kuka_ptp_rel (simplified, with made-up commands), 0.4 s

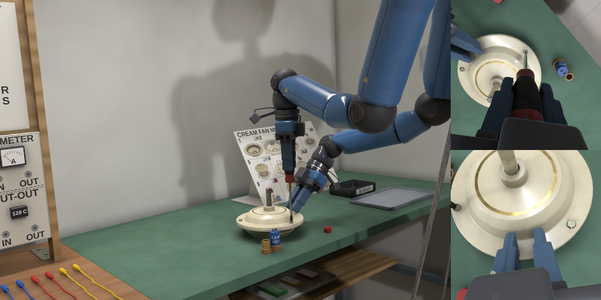R joints 4 3 73 43 -62 -80, 508 -111 64, 35 58 -74, 86 -51 0, 20. L joints -30 16 94 0 -110 -136, 466 -7 212, 0 0 -100, -24 97 0, 30. Torso joints 838. Base. Camera -80 1169 438, 53 -84 -14, -85 -53 -6

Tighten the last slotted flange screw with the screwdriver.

R: PTP_REL {A1 0.02, A2 0.03, A3 -0.08, A4 0.03, A5 0.02, A6 -0.05}
R: GRIP(19.5)
L: PTP_REL {A1 -0.43, A2 0.21, A3 1.10, A4 -0.51, A5 -1.09, A6 30.34}
L: GRIP(0.3)
